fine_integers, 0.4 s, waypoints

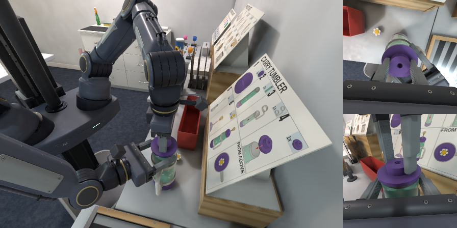R 555 79 990, 28 95 -14, 96 -28 0, 73. L 557 81 1029, 0 0 -100, 47 -88 1, 42. Base. Camera 744 -155 1388, -44 63 -64, 80 60 3
55506,7863,99013,-15307,-11442,-13338,7333,55701,8126,102946,30439,7561,42,4224,0,0,0

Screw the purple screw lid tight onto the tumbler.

55459,7909,98937,-15118,-11597,-13154,11000,55620,8047,102788,30569,7096,-1,6427,8,12,-1
